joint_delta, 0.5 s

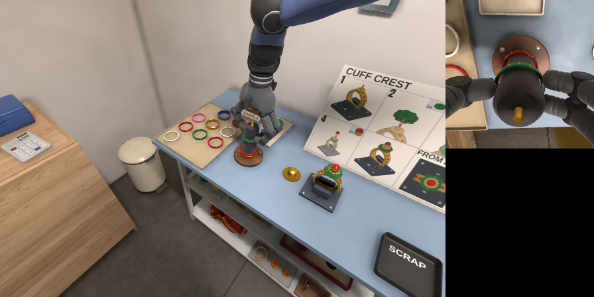R joints 125 13 -116 114 -59 24 -51, 635 71 102, 0 3 -100, -48 -87 -2, 47, tips 0 -36 161, 15 32 160, -15 34 161. Torso joints 514. Camera 134 20 532, 68 20 -71, 28 -96 0

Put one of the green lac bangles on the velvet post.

R463493479506517451505506t500496506i500504504m500503505
